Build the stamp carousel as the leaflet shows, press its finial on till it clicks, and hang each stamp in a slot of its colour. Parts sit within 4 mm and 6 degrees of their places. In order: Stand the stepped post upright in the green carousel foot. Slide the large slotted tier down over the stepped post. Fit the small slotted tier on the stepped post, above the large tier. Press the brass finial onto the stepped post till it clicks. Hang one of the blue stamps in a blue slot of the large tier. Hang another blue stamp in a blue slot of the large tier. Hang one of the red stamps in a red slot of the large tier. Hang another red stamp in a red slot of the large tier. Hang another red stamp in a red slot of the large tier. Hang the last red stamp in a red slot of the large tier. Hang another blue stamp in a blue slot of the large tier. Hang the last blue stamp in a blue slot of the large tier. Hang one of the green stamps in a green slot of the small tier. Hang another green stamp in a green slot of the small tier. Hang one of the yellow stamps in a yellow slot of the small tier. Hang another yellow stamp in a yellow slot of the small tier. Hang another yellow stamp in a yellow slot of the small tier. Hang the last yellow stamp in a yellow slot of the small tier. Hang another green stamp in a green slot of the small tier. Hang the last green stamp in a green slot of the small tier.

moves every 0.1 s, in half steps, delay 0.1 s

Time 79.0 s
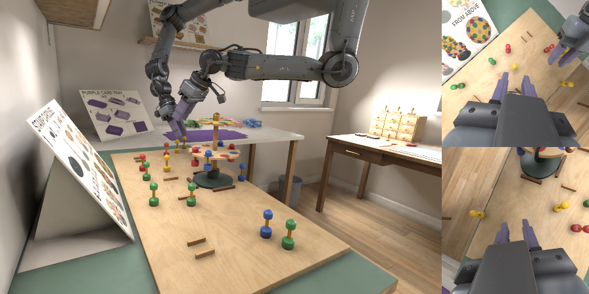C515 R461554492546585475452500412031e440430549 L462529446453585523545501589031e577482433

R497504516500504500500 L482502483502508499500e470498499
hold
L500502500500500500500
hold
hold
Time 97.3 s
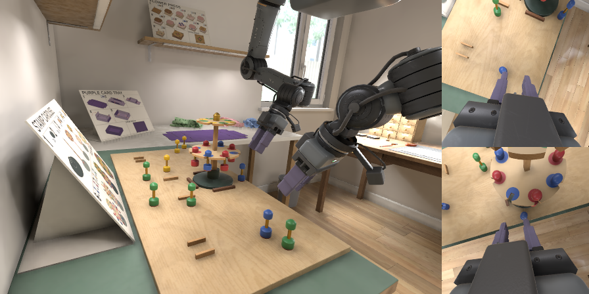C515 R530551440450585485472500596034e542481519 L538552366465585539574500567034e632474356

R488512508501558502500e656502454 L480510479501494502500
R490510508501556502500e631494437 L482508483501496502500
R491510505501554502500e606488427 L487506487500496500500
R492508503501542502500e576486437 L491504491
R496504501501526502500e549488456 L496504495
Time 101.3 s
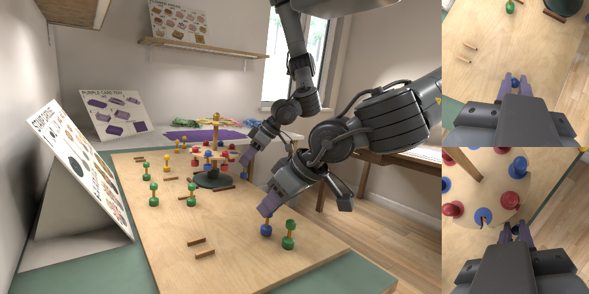C515 R523562445448585511521500598019e580476506 L529564367463585537571500571019e622478359

R503490566501450502500 L497474518
R500496576501442502500 L495476529500498500500
R500498576500440500500e432450656 L493480536500496500500
R497498575497440499500e413440645 L494484544500494500500
R492496570497440499500e403434625 L492488553500494500500
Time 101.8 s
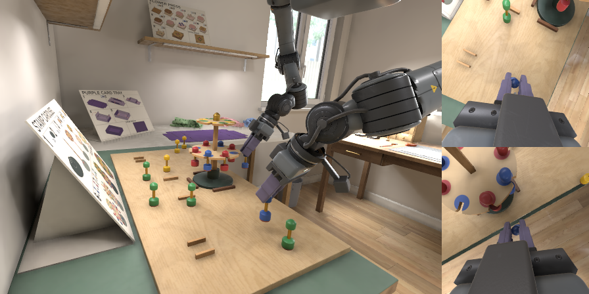C515 R524560464449585485471500596019e567465545 L528558373461585536568500573019e626479364

R473494551500440500500 L494490557500494500500
R451490531500440500500 L491490556500494500500
R432486512497440499500 L492490553500494500500
R423484504499440498500 L494492557501494502500e511504540
R418482502500440500500 L494492557501494502500
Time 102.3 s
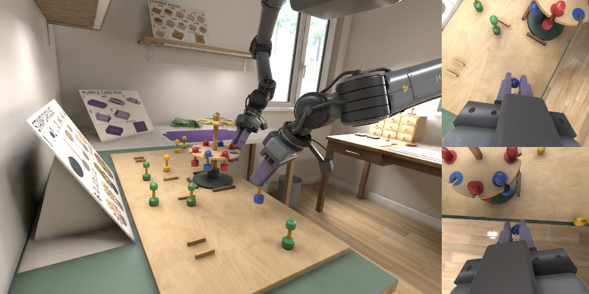C515 R513557474465584459424500565019e536449563 L526555389460585534564500577019e629480373

R418482502500440500500 L494490557500494500500
R418482502499440498500 L491490556500494500500
R419482504499440498500 L492490558500494500500
R418482506500440500500 L494492557500494500500
R421482503500440500500 L494490557500494500500
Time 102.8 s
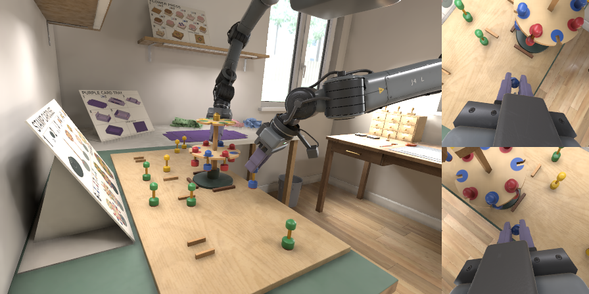C515 R492552475493585447401500513019e512439562 L524553405457585531560500580019e631481382

R430484492500442500500 L494490557500494500500
R444486477500442500500 L493490555500494500500
R465492451500440500500 L494492557500492500500
R478496429500440500500 L494490557500492500500
R487498418500440500500 L496490552500494500500
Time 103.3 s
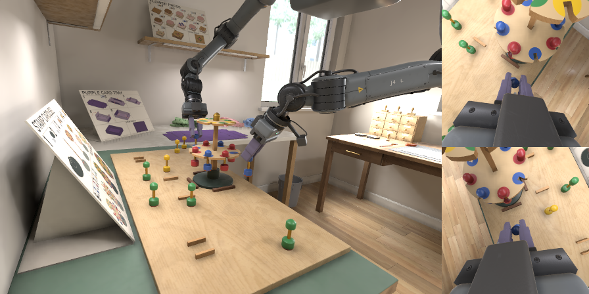C515 R478549468523584451409500458019e498447546 L522550421456585529554500584019e631481389

R491498417502440499500 L493492549500496500500
R492498418502442499500 L493494542500496500500
R490498425500446500500 L496494533500496500500
R492498446500460500500 L499496522
R495498466500476500500e473494439 L498498513
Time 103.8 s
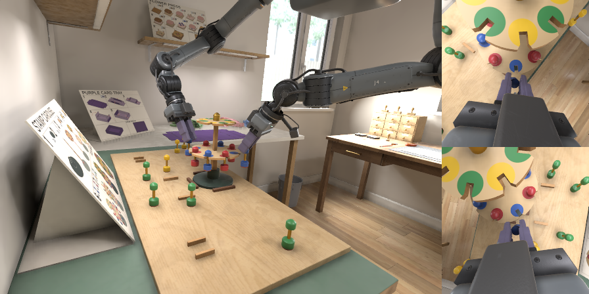C515 R475548447545584469443500418019e483453516 L520548432455585527551500586019e630482392

R497500486501488502500e484492472
R498500494
hold
hold
R508500497500502500508 L494502502500498500508
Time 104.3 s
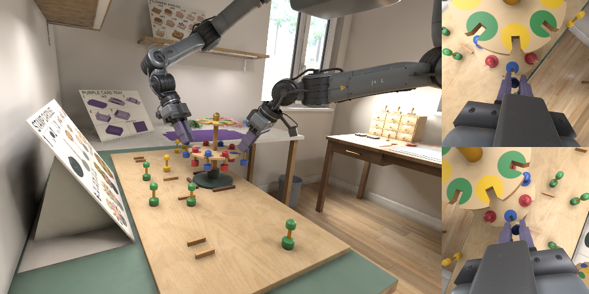C515 R475548444546585474450500413019e481452512 L520548433455585527551500586019e629482392

R516502497 L487502504
R522504497503502501500 L479504507498500501500
R525504494 L475506506
R525504492 L475506506
R521504493 L479504507
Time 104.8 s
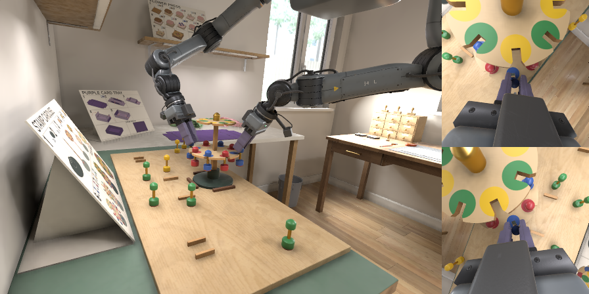C515 R480549443545585474449501414020e483454514 L515549435454585526550501587020e624483393

R514504497 L487502504
R508502497 L492502503
R504500499 L496502501
R502500499
hold
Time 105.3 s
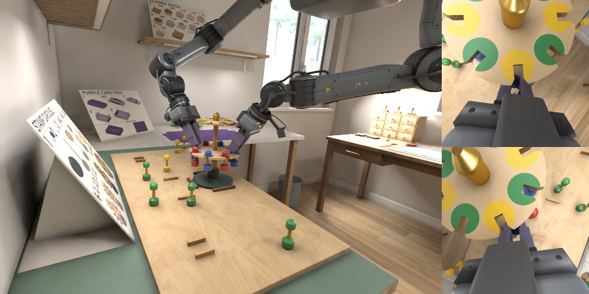C515 R483550442545585474449501414020e484454515 L512550436454585526550501586020e622483394

hold
R500500500500500500511 L500500500500500500511
hold
hold
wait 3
R498498501 L504496499
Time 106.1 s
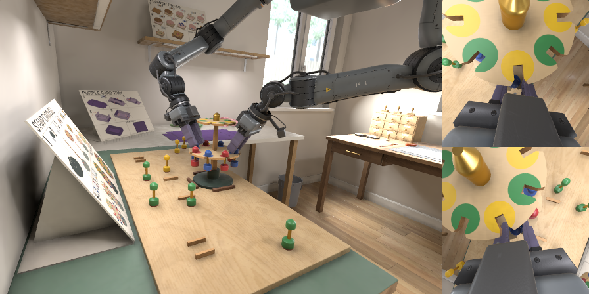C515 R483550442545585474449501414031e484454515 L512550436454585526550501586031e622483394

R496494501 L507488496
R493486504 L513476489
R487476506 L521464480
R482472504 L528468463500502500500
R480474496500502500500 L531484441500506500500
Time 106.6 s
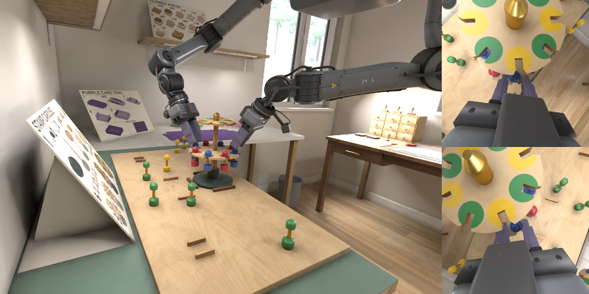C515 R481546443545585474449501414031e483452517 L516544432454585526550501586031e628482392

R479482482500508500500 L532500420500508500500e537490492
R475494462500514500500 L534510406500508500500
R473506446500518500500 L534516400500508500500
R473516431498520501500 L533518396500510500500
R476520428498522501500 L534520398502510499500
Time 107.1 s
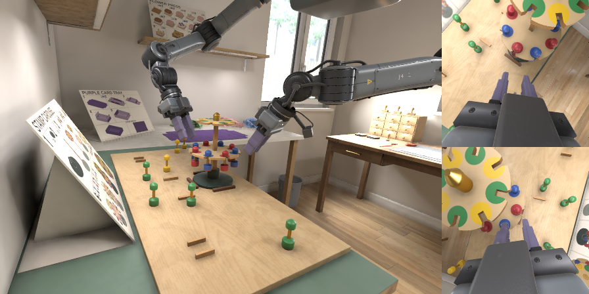C515 R474544434542585469439501421031e482453509 L525545408456585529557501582031e636480386

R484522427500522500500 L534518398502510499500
R496522430500522500500 L534518398500510500500
R511520431500522500500 L534518398500510500500
R525522437500524500500 L534518400502510499500e496490444
R533520434498524501500 L534518398500508500500
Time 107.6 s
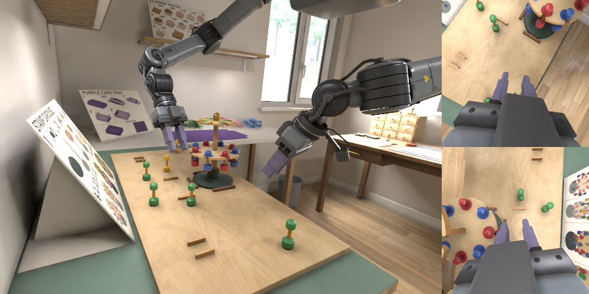C515 R473550415535585460424501435031e485459497 L535550380459585534564501577031e636477370

R537520439498522501500 L533518403500508500500
R533516447498518501500 L534516404499510498500
R525512460500514500500 L525512418500508500500
R515508474500510500500 L516510446500504500500
R508506487 L509508472
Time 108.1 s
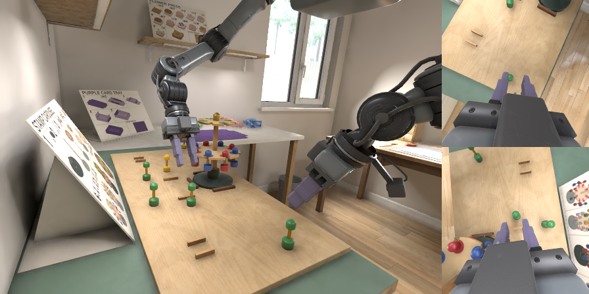C515 R481554400527585454414501449031e491464493 L543554355462585537570500572031e635473356

L503502489500502500500
hold
hold
hold
hold
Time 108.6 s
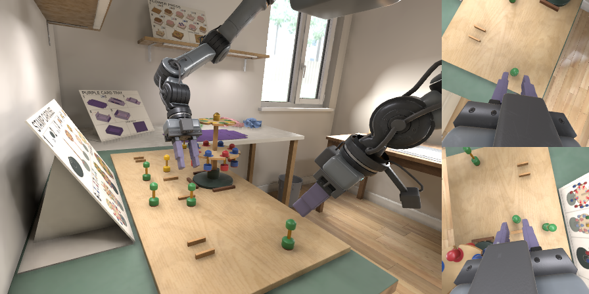C515 R482555399527584454413500450031e491465492 L544555353462585537571500571031e634473355

hold
L501502502
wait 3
R503508495501500502503 L495508504499500498503
R505516490 L492516507
R509528484 L487526511
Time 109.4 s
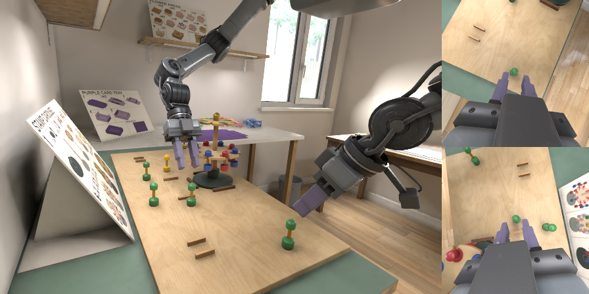C515 R482556399526585454413500450031e492465491 L543556354463585537571500571031e633474356

R512536479 L484536514
R513536481 L484536516
R511532482 L486532515
R508526487 L489524510
R505516490 L494516506
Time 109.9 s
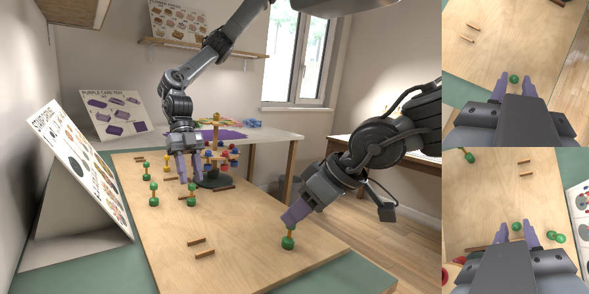C515 R485564394526585454413500450034e495466483 L540564357463585537571500571034e628476358

L497508503
R502502499
hold
hold
R500500500500500500466 L500500500500500500466
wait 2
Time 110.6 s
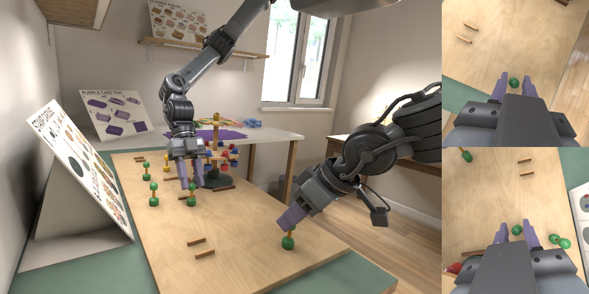C515 R486567393526585454413500450034e496467480 L539567358463585537571500571034e627477358

hold
hold
hold
R500498500 L500498500
R500490500 L500492500
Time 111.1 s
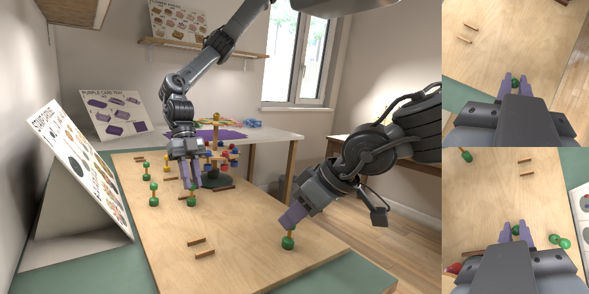C515 R486566393526585454413500450019e496467480 L538566358463585537571500571019e627477358

R497478503 L500484500e506502504
R490460508 L498472507
R478444516 L491460518500502500500
R461436530 L482456534500504500500
R446432539 L474456549502506499500
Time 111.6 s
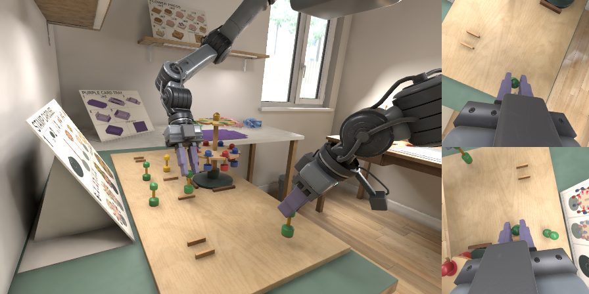C515 R481554396526585454413499450019e491465490 L537558362463585537572500570019e629477360

R438432548 L469458565502508499500
R438434548 L465460571500510500500
R446436554 L463460571500510500500
R457438561502500499500 L463460571501508502500e473514526
R473442572 L465460573501508502500e469514527
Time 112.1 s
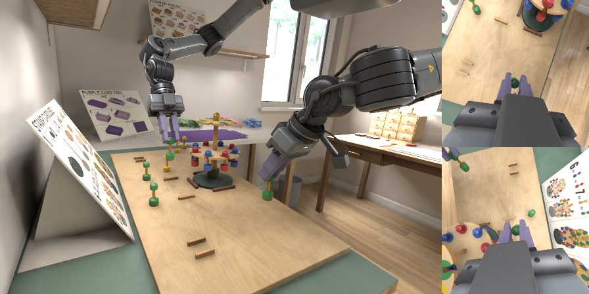C515 R467538409526585454413499450019e484458501 L528547379466585540577500564019e625479363

R492446583 L466460575500508500500e463512523
R502448588 L465460573500508500500e458510520
R506450589 L465462573502510499500e455506504
R516458585 L465460571500510500500e450500489
R528468579 L465460571500508500500e447496480
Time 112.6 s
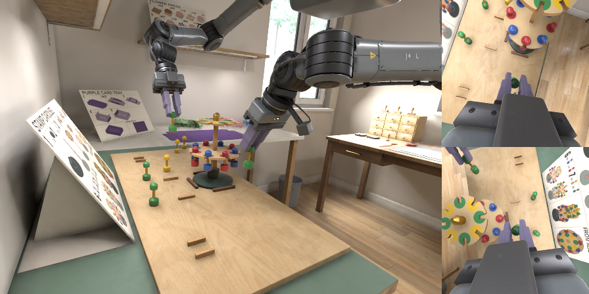C515 R466522435525585454413500451019e485448528 L517535401470585543582500557019e612482367

R549488572 L465460573502508499500e440494478
R569504561 L465460571502508499500e432490472
R577512552 L467464566500508500500e432490480
R575514547 L473470558500508500500e440490491
R558512535 L480478542500506500500e455490492
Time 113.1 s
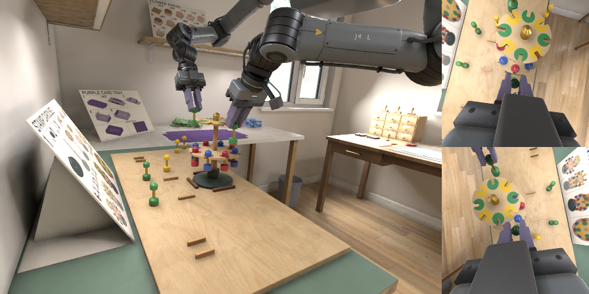C515 R484522452526585455413500450019e494441547 L508525420473585546586500551019e595479362

R537508522 L487484525500504500500e472492492
R516504509 Le488496496
hold
hold
L500500500
R500500500500500500508 L498500501500500500508
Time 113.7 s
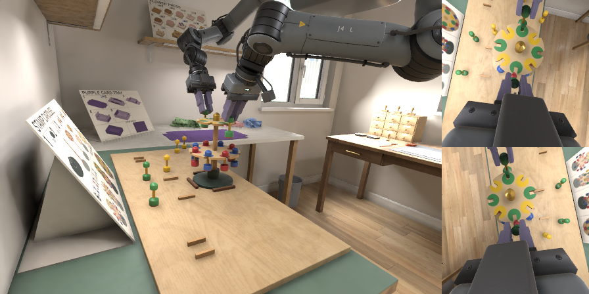C515 R488523454526585454413500450019e496439551 L507523423474585546587500550019e591478361

R503500497 L497500505
R506502492499500498500 L494502508
R508502487 L491504516498500501500
R511502482 L487504519
R511504482 L488502521
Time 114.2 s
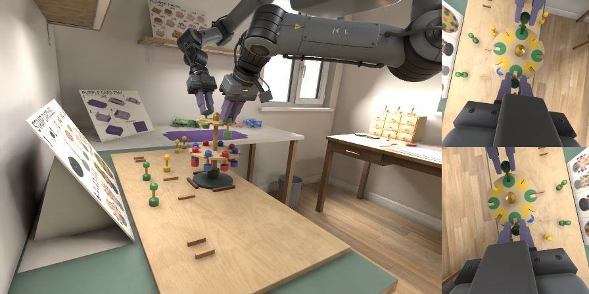C515 R490524452527585454413501450020e496441549 L505524426474585545587500550020e589478363

R509504482 L491504518
R508504485 L492504515
R506504487 L492504513
R504502492 L494502508
R503502497 L497502505
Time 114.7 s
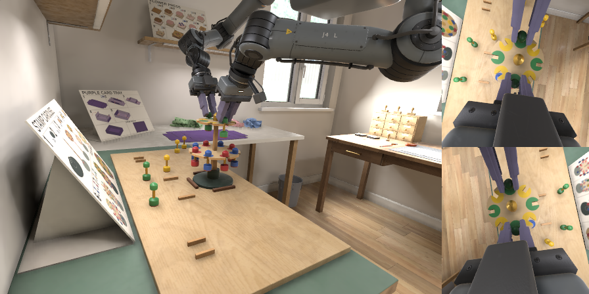C515 R492525448527585454413501450020e496444547 L503525430474585545587500550020e587479366

hold
hold
hold
R500498500499500498511 L500500500500500500511
hold
hold
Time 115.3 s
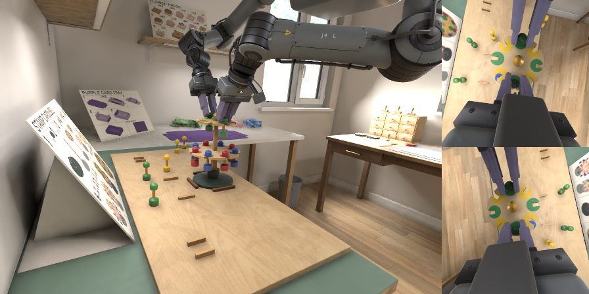C515 R492525448527584454413501450020e496444547 L502525430474585545587500550020e587479366

hold
hold
hold
L499498498
R498496501 L503492495
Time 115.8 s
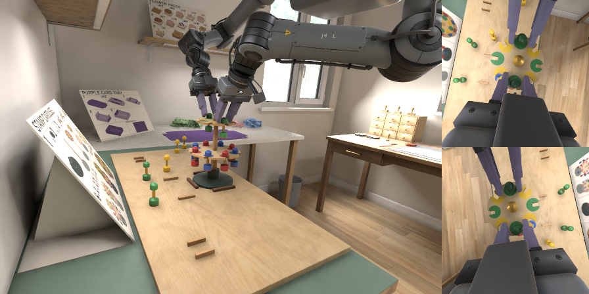C515 R492525448527584454413501450031e496444547 L502525430474585545587500550031e587479366

R497490505 L505482490
R493482511 L504470482e490490476
R491474516 L499462473e478480459
R490470514 L478468465e461468448
R492472515 L460480463e449460448
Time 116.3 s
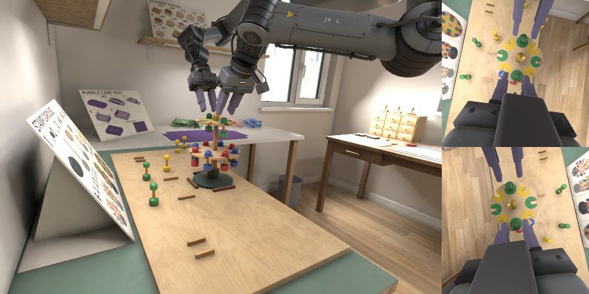C515 R491519451527585454413501450031e495440550 L501518424474585545587501550031e582474357

R491478511 L458490468e454464458
R494488508 L468496479e470476478
L482500491
R501498502
hold
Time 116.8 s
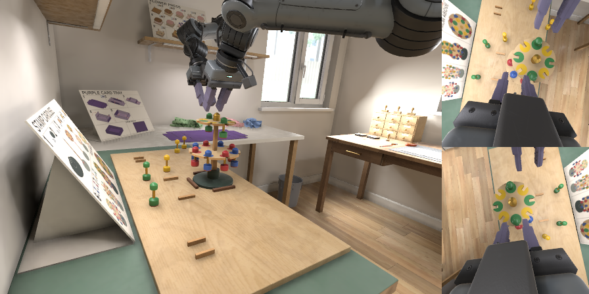C515 R490516453527584454413501450031e495437551 L494516419474585545587500550031e575469352

R500500500
B500499500
B501494500
B503484500
B506472500
L497498503 B508461500
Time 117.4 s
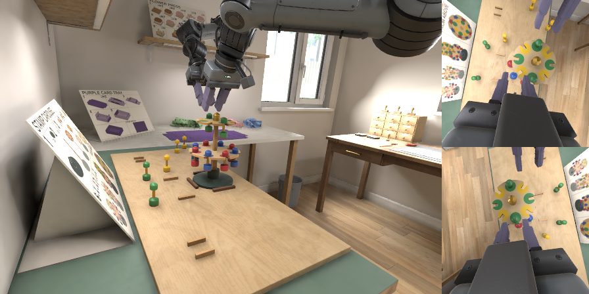C515 R487516456528584454413501450031e490437556 L492516423474585545587500550031e571469357

B509452500
B510445500
B511441500
B512438500
B513437500
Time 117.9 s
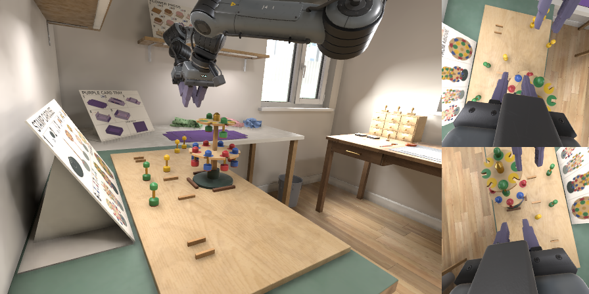C515 R469516476527584454413501450031e475437574 L474516442474585545587500550031e555469375

B512438501
B511442501
B510447500
B509455500
B507464500
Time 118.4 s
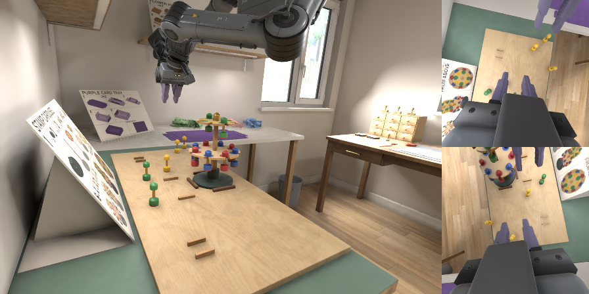C515 R445516503527584454413501450031e449437603 L450516470474585545587500550031e530469404

B505474500
B503485500
hold
hold
hold
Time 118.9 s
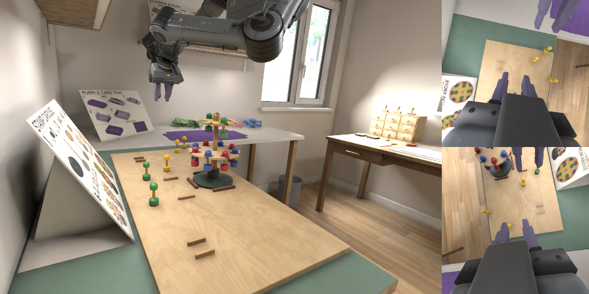C515 R439516510528584454413501450031e444437609 L443516477474585545587500550031e525469409

hold
hold
hold
R503510503500502500503 L504510492500502500503
R507522508500504500500 L507524483500504500500
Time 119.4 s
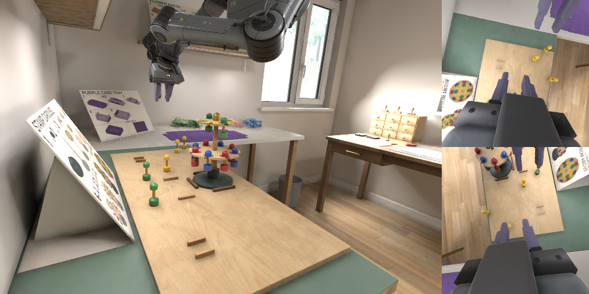C515 R439516510527584454413501450031e444437609 L444516477474585545587500550031e525469409

R515544514500508500500 L513546470500508500500
R519562519500512500500 L518562458500512500500
R524574522501514502500 L523574448500514500500
R523580526501516502500 L524578446500516500500
R526582527500518500500 L526580445502516499500
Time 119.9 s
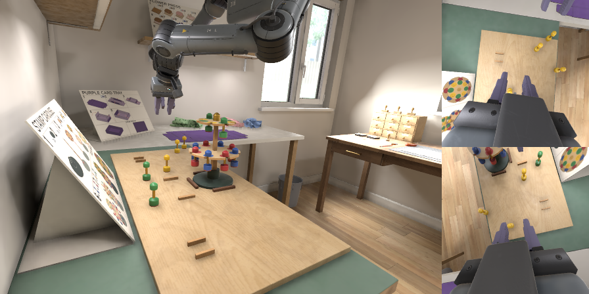C515 R444532515522585452409501459034e451440612 L448532466479585548591500540034e532469405

R526582527499516503500 L523578444501516502500
R523576524499514503500 L522574446501514502500
R520568523501514502500 L520568453500512500500
R514548516501510502500 L514550466500510500500
R509528509500506500500 L509530478500506500500
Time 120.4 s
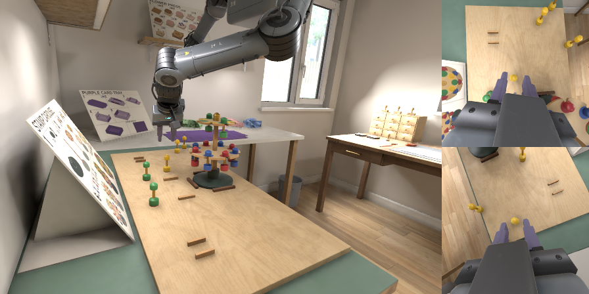C515 R450552521515585449404500472034e459447613 L454552452485585551596500527034e532468403

R502512506 L505514490
R501504502
L500500500
hold
hold
hold
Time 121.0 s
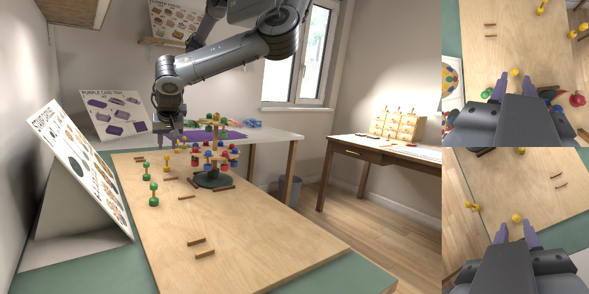C515 R451555522514585449403500474034e459447613 L455555450486585551597500526034e532468403

R502500499
R501500497 L501500497
hold
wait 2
R503506495 L498508507
R504516488 L496516512
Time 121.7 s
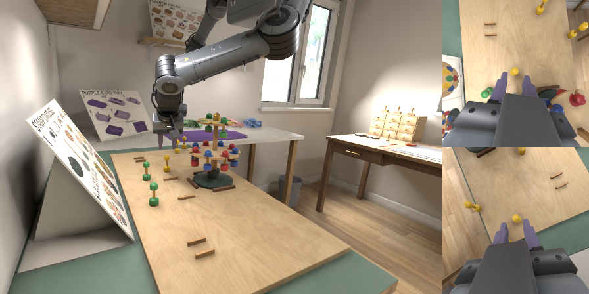C515 R451555522514585449403500474034e460448612 L455555450486585551597500526034e532468403

R504528482500502500500 L496526518
R505536477 L495534523
R505536477 L493536523
R504532482 L494534521
R504526486 L494526515
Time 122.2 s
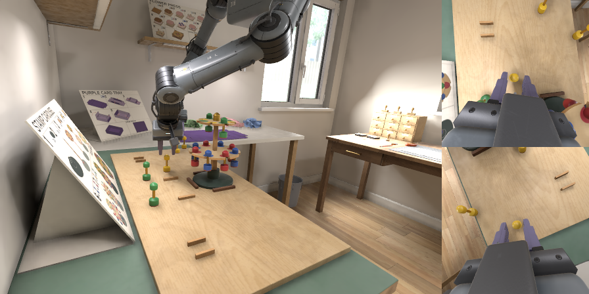C515 R452563517514585448403500475034e462456606 L454563455486585552597500526034e527470409

R503518491 L499516511
R500508494 L499506504
L499502503
hold
hold
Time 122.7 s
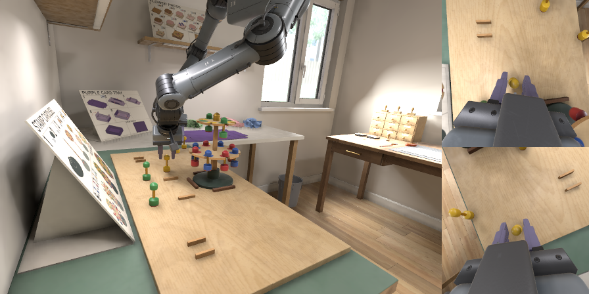C515 R453567515513585449403500475034e462458604 L453566457486585551597500526034e526470411

R500500500500500500466 L502500499500500500466
hold
L500500500
hold
hold
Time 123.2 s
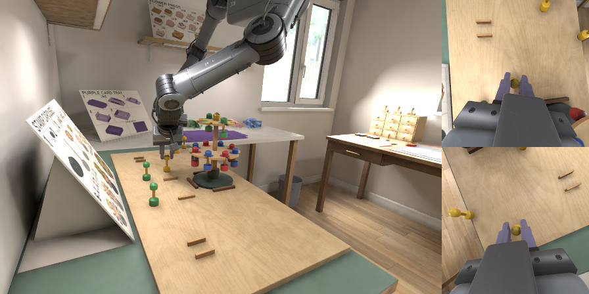C515 R453567515514585449403500475020e462458604 L453566457486585551597500526020e526470411

hold
R500498500 L500498500
R500490500 L500492500
R502480499 L499484498
R509464491 L501468491500502500500
R520452477500502500500 L503454482
